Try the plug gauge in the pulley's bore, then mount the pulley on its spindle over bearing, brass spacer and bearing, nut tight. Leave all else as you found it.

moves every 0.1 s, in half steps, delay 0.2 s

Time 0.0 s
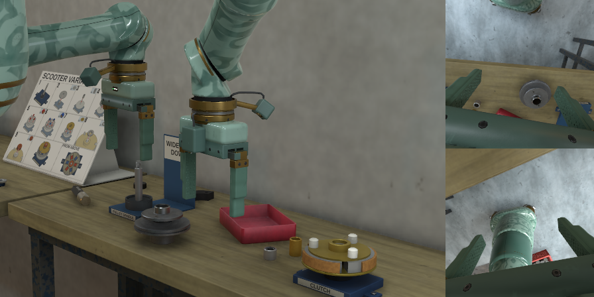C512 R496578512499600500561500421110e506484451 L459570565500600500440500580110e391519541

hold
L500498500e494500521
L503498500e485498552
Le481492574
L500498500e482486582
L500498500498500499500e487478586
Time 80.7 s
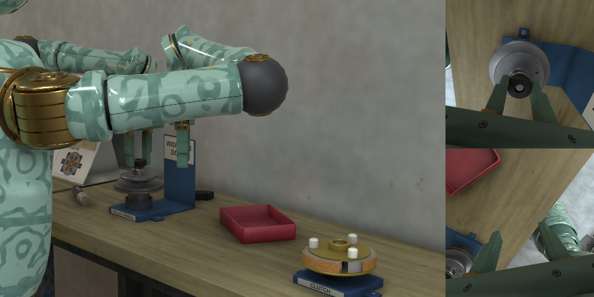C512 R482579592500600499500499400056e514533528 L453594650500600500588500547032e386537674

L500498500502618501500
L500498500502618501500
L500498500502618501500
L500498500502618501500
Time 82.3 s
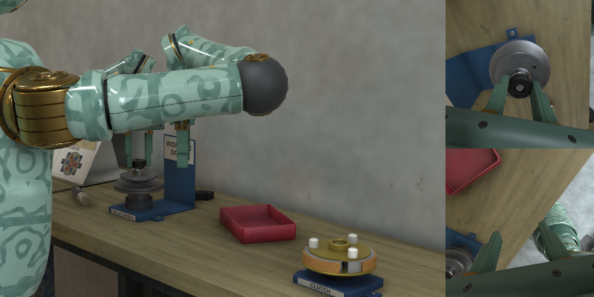C512 R482579592500600499500499400056e514533528 L453594649499600499403499477032e390566668

L499500502500500500500
hold
hold
hold
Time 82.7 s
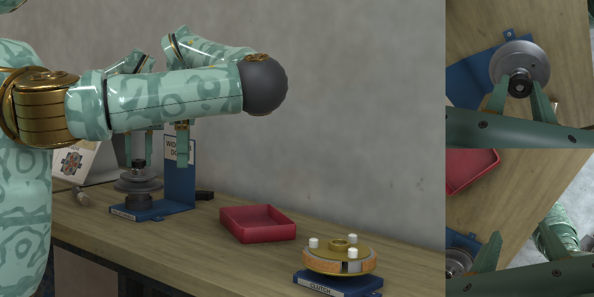C512 R482579592500600499500499400056e514533528 L453594649499600499402499479032e390566668

L500500500500500500500
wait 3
L500500500500500500500
hold
hold
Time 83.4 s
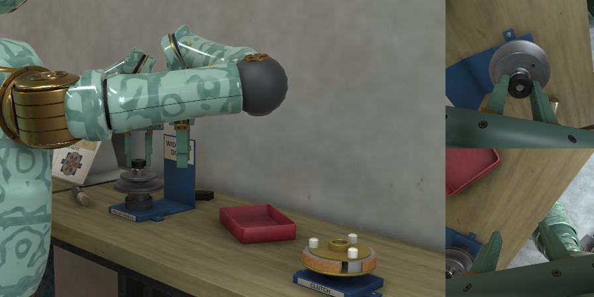C512 R482579592500600499500499400056e514533528 L453594649499600499402499480032e390566668

hold
hold
L500500500500498500510
hold
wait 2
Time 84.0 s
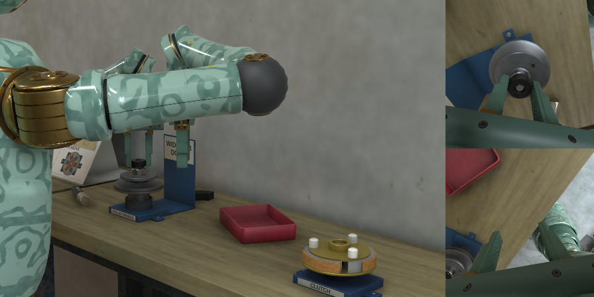C512 R482579592500600499500499400056e514533528 L454594649499600499402499480042e390566668

L498498499501470498500
L499496502501422498500
L499496504500390500500
L500496503500382500500e493462515
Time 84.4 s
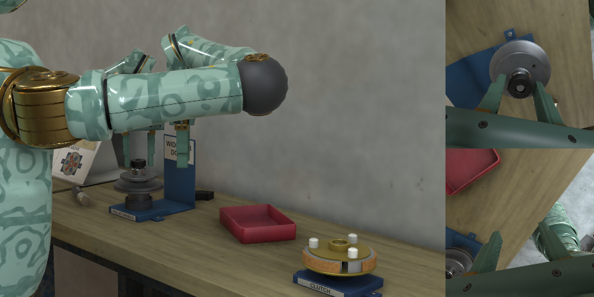C512 R482579592500600499500499400056e514533528 L454594649499600499404499471042e390566668

L500496500500382500500
L500496497500382500500
L500498497498382499500
L498498499498382499500e494468508
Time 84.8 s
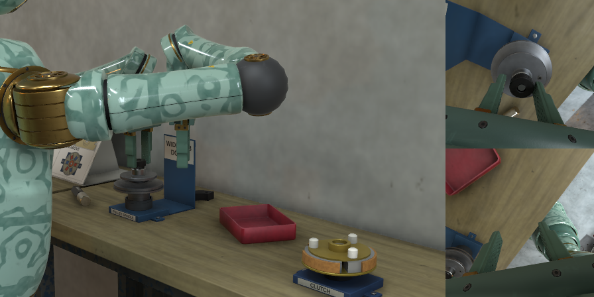C512 R482579592500600499500499400056e514533528 L454594650499600500469500405042e388555672

L498498499500382500500
L498498499500382500500
L498498499501382498500
L498498499500382500500
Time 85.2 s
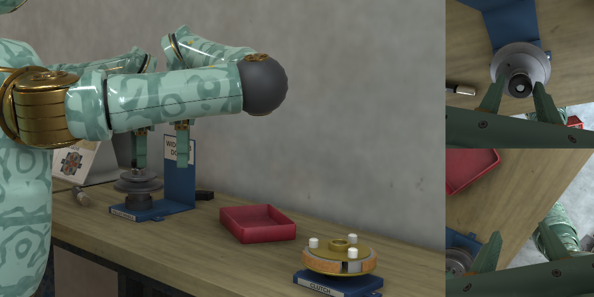C512 R482579592500600499500499400056e514533528 L454594650499600500545500411042e387549673

L498500499498382499500
L498500499498382499500
L500498497500382500500
L500498497500382500500
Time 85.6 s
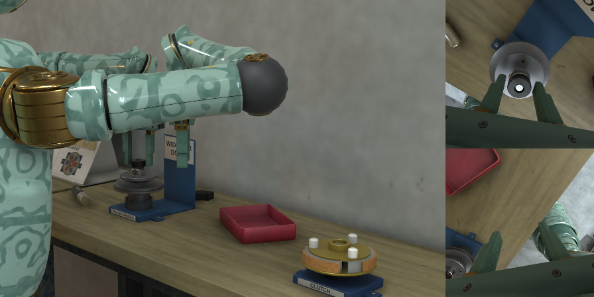C512 R482579592500600499500499400056e514533528 L454594650499600500598501478042e386541674

L500498497500382500500
L498498499500382500500
L498500499500382500500
L498500499500382500500
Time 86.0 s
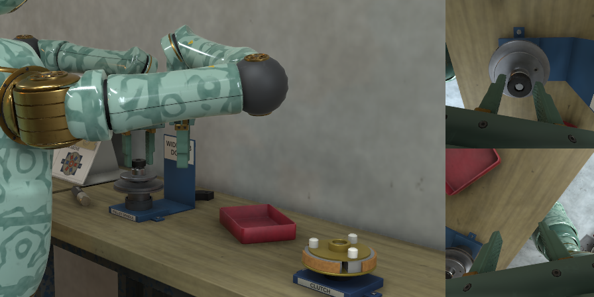C512 R482579592500600499500499400056e514533528 L454594650499600500578500562042e386532673

L498498499500390500500
L498498499500404500500
L498500499500424500500
L498500499500446500500
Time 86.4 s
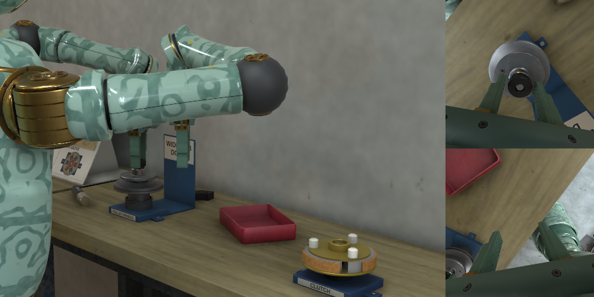C512 R482579592500600499500499400056e514533528 L454594650499600500494500600042e387522671

L500498500500468500460
L498498499500488500460
L500498497498498499490
L500498497498502499490
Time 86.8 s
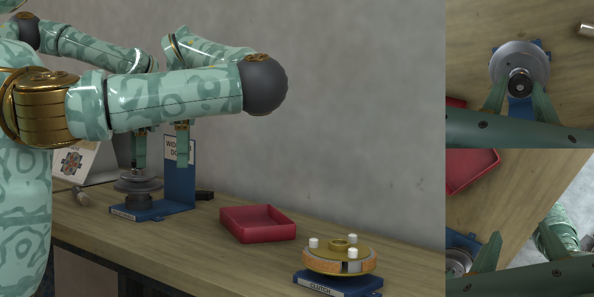C512 R482579592500600499500499400056e514533528 L454594650499600500461499592031e387520670

L500498497500528500490
L500498497500574500500
L501498498500608500500
L501498498500618500500
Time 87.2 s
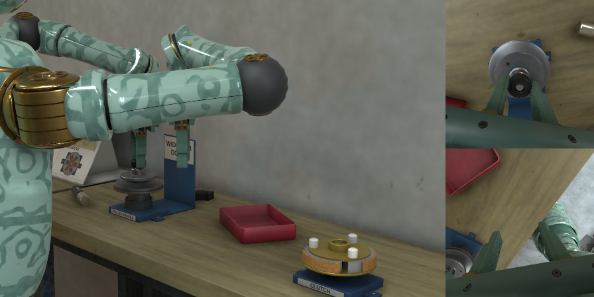C512 R482579592500600499500499400056e514533528 L454594650499600500467500594031e387521670

L501498498500620500500
L500498500500620500500
L500498500498620499500
L500498500498620499500
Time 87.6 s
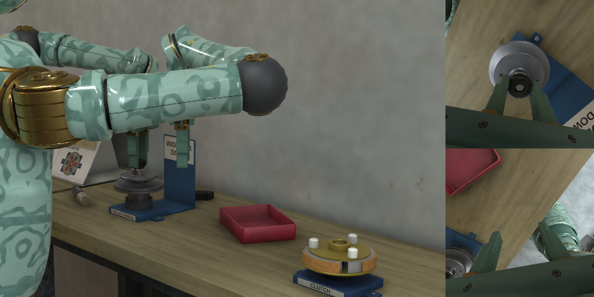C512 R482579592500600499500499400056e514533528 L453594650499600500557501582031e386531673

L500498500500618500500
L500498500500618500500
L500496500500618500500
L500496500500620500500
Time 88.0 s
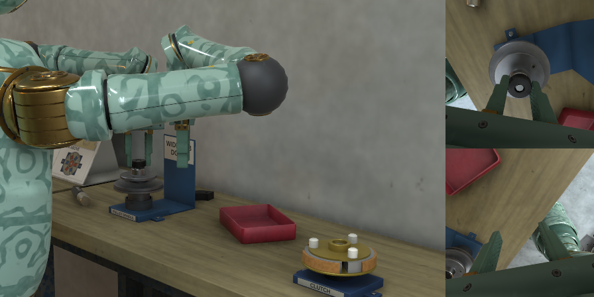C512 R482579592500600499500499400056e514533528 L453594650499600500598501518031e386538674

L500496500500620500500
L500496500500618500500
L502496501500618500500
L500496503500618500500
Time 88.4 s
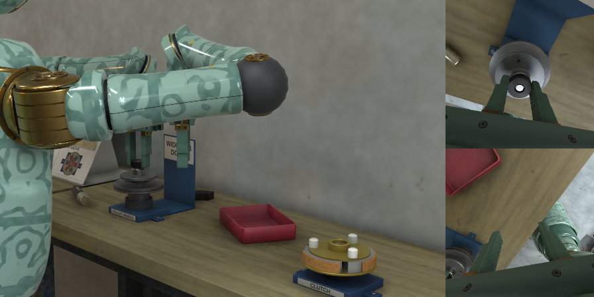C512 R482579592500600499500499400056e514533528 L454594649499600500575500434031e386546674

L500496503501618498500e505542491
L500496503501618498500
L500496503501618498500
L500496503501618498500
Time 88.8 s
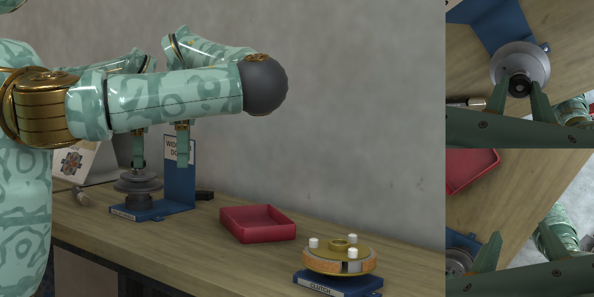C512 R482579592500600499500499400056e514533528 L454594649499600499497499400031e387554672

L500496503503618500500
L501496506501618498500e511538483
L501496506501592498500
L501496506501546498500
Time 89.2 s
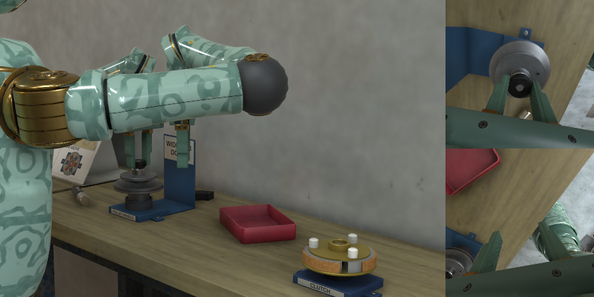C512 R482579592500600499500499400056e514533528 L453594649499600499414499449031e389564669

hold
hold
L500500500500500500500
hold
